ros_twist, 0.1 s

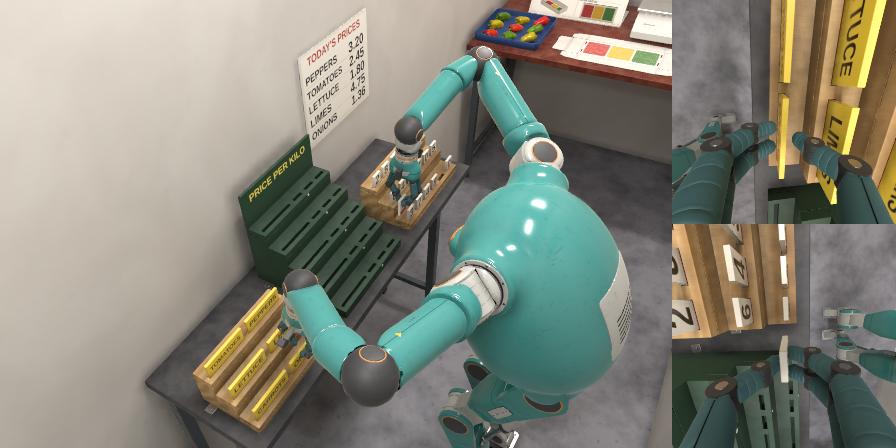R 392 -135 145, 7 -1 -100, -100 1 -7, 3, tips 0 -10 145, 12 10 146, -12 10 146. L 390 391 96, 15 0 -99, 99 -1 15, 17, tips 0 18 145, 12 -16 147, -12 -16 147. Base. Camera -150 945 1191, 43 -59 -68, -85 -53 -7

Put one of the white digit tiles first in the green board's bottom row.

right_twist: {linear: {x: 0.004, y: 0.211, z: -0.042}, angular: {x: 0.00, y: 0.00, z: 0.00}}
right_gripper: {position: 0.000}
right_thumb: {thumb_x: 0.000, thumb_y: 0.000, thumb_z: 0.000}
right_index: {index_x: 0.000, index_y: 0.000, index_z: 0.000}
right_middle: {middle_x: 0.000, middle_y: 0.000, middle_z: 0.000}
left_twist: {linear: {x: 0.000, y: 0.000, z: 0.000}, angular: {x: 0.00, y: 0.00, z: 0.00}}
left_gripper: {position: 0.017}
left_thumb: {thumb_x: 0.000, thumb_y: 0.000, thumb_z: 0.000}
left_index: {index_x: 0.000, index_y: 0.000, index_z: 0.000}
left_middle: {middle_x: 0.000, middle_y: 0.000, middle_z: 0.000}
cmd_vel: {linear: {x: 0.000, y: 0.000}, angular: {z: 0.00}}
